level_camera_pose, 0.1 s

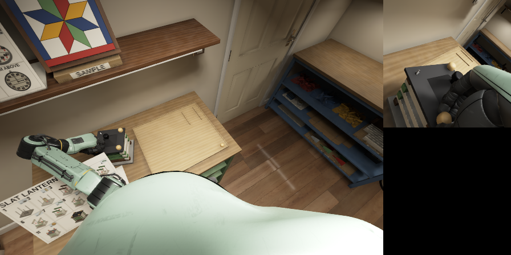R -492 746 356, 0 100 1, 73 0 68, 14, tips 20 40 148, 31 73 150, 8 73 150, -13 52 67. Base. Camera 936, 0 83 55, 100 0 0
R377687339500600501573500568014t500500500i500500500m500500500r500500500 B500500500

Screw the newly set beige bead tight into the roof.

R377687339500600500573500569000t500508498i499495499m501494497r500499501
